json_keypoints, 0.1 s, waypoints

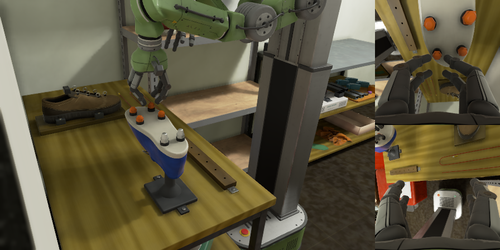R 344 -164 268, 37 32 -87, 0 -94 -34, 126, tips 18 -74 147, 18 74 147, -18 74 147, -18 -74 147. L 584 128 204, -1 -17 -99, 99 -12 1, 23, tips 19 19 147, 18 -20 147, -18 -18 146, -18 19 146. Base. Camera 872 878 538, -43 -77 -47, -88 47 2
{"right": {"points": [299.9, -201.6, 372.5, 344.4, -94.9, 292.7, 344.2, -232.2, 242.7], "thumb": [18.4, -73.8, 146.7], "index": [18.4, 73.6, 146.7], "middle": [-18.4, 73.6, 146.7], "ring": [-18.4, -73.7, 146.7]}, "left": {"points": [585.8, 148.8, 322.5, 605.4, 125.6, 204.4, 562.9, 130.8, 204.1], "thumb": [18.6, 19.2, 146.8], "index": [18.4, -19.6, 146.8], "middle": [-18.4, -18.5, 146.2], "ring": [-18.4, 18.6, 146.4]}, "base": [0.0, 0.0, 0.000]}

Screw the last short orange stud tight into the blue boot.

{"right": {"points": [300.2, -201.0, 372.4, 344.8, -94.3, 292.6, 344.6, -231.6, 242.7]}, "left": {"points": [584.9, 148.8, 321.9, 610.6, 131.4, 204.0, 568.4, 124.1, 203.7], "thumb": [18.6, 18.8, 146.9], "index": [18.4, -19.9, 146.8], "middle": [-18.4, -18.0, 146.2], "ring": [-18.4, 18.4, 146.1]}, "base": [0.1, 0.0, -0.001]}
